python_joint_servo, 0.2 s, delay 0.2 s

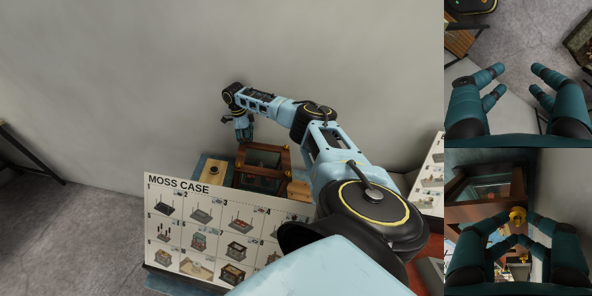R joints 76 56 -80 62 74 -102 61, 485 -492 209, -28 -19 -94, 55 -84 0, 18, tips 19 -18 130, 19 17 130, -19 5 126, -19 -5 126. L joints 123 76 -121 104 -83 89 109, 444 393 297, 1 0 -100, 10 100 0, 36, tips 19 26 131, 19 -26 131, -19 -26 131, -19 26 131. Torso joints 795. Base. Head -39 44. Camera 118 -51 699, 56 -45 -70, -62 -78 0
right.servo_j([1.327, 0.985, -1.394, 1.080, 1.295, -1.786, 1.067])
right.gripper.move(0.018)
right.move_thumb(0.019, -0.018, 0.130)
right.move_index(0.019, 0.017, 0.130)
right.move_middle(-0.019, 0.005, 0.126)
right.move_ring(-0.019, -0.005, 0.126)
left.servo_j([2.147, 1.332, -2.118, 1.807, -1.444, 1.549, 1.911])
left.gripper.move(0.036)
left.move_thumb(0.019, 0.026, 0.131)
left.move_index(0.019, -0.026, 0.131)
left.move_middle(-0.019, -0.026, 0.131)
left.move_ring(-0.019, 0.026, 0.131)
torso.move(0.795)
base.move(0.000, 0.000, 0.000)
head.move(-0.675, 0.769)

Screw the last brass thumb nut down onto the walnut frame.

right.servo_j([1.329, 1.017, -1.406, 1.157, 1.259, -1.763, 0.988])
right.gripper.move(0.006)
right.move_thumb(0.020, -0.018, 0.130)
right.move_index(0.019, 0.016, 0.130)
right.move_middle(-0.019, 0.004, 0.126)
right.move_ring(-0.019, -0.006, 0.126)
left.move_ring(-0.019, 0.025, 0.131)
